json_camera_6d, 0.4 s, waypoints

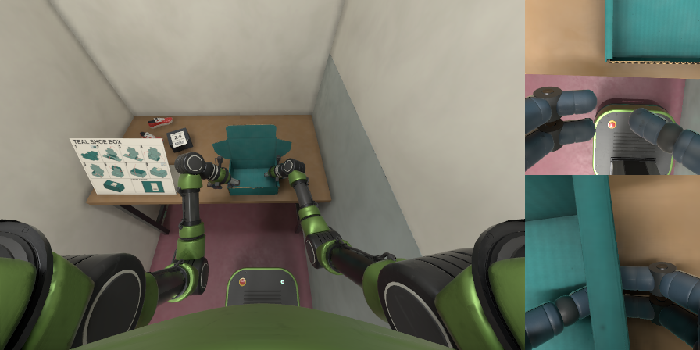R 76 4 1002, 4 15 99, 100 -1 -4, 5, tips 0 -12 129, 12 10 131, -12 11 131. L -163 48 789, 1 36 93, 100 4 -3, 22, tips 0 20 130, 12 -19 131, -12 -19 131. Base. Head 0 57. Camera 857, 0 -54 -84
{"right": {"position": [0.076, 0.004, 1.002], "rotation": [-0.005, -0.988, 0.153, 0.999, -0.010, -0.038], "gripper": 0.005, "thumb": [0.000, -0.012, 0.129], "index": [0.012, 0.010, 0.131], "middle": [-0.012, 0.011, 0.131]}, "left": {"position": [-0.163, 0.048, 0.789], "rotation": [0.046, -0.932, 0.359, 0.999, 0.038, -0.029], "gripper": 0.022, "thumb": [0.000, 0.020, 0.130], "index": [0.012, -0.019, 0.131], "middle": [-0.012, -0.019, 0.131]}, "base": [0.000, 0.000, 0.000], "head": [0.000, 0.996]}

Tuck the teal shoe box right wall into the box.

{"right": {"position": [0.076, 0.004, 1.003], "rotation": [-0.004, -0.990, 0.138, 0.999, -0.009, -0.040], "gripper": 0.018, "thumb": [0.000, -0.022, 0.129], "index": [0.012, 0.020, 0.131], "middle": [-0.012, 0.020, 0.131]}, "left": {"position": [-0.163, 0.047, 0.790], "rotation": [0.046, -0.932, 0.359, 0.999, 0.038, -0.029], "gripper": 0.022, "thumb": [0.000, 0.020, 0.129], "index": [0.012, -0.019, 0.131], "middle": [-0.012, -0.019, 0.130]}, "base": [0.000, 0.000, 0.000], "head": [-0.001, 0.996]}
